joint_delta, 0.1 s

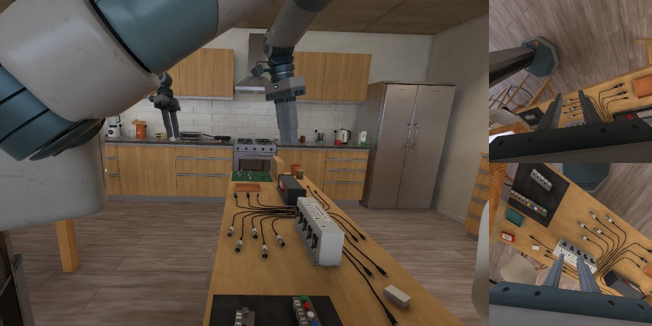R joints 127 23 -113 103 -69 77 -101, 594 -91 390, 18 -7 -98, 13 99 -4, 32. L joints 13 91 11 121 117 -96 -13, 398 441 363, 7 -32 -95, 76 63 -15, 40. Torso joints 771. Base. Camera 134 -562 453, 53 82 -21, 84 -54 3

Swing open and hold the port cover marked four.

R474526454566413444568500 L588432367515452517425500 B500500500
